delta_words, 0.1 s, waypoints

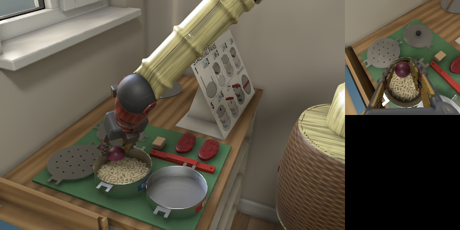R -144 518 699, -29 83 47, 86 1 50, 48. Base. Camera 626, 1 51 86, 100 -2 0

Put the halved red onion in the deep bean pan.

R down 25 ccw 1 close 5 B500500500
